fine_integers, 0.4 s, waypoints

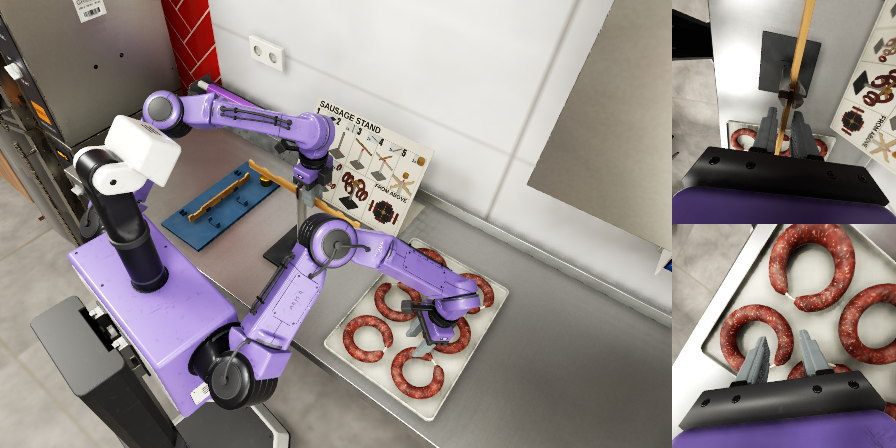R 464 -377 72, -25 18 -95, 57 82 0, 43. L 490 16 265, -1 1 -100, 99 13 -1, 22. Base. Camera -76 -586 1104, 49 45 -75, 70 -71 4
46357,-37707,7162,-8545,-27114,-1348,4308,48988,1631,26512,-20692,-23498,32,2200,0,0,0

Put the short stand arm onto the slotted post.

46346,-37714,7255,-8546,-27115,-1346,4308,48988,1631,29012,-20689,-23521,-32,2200,107,-1,4
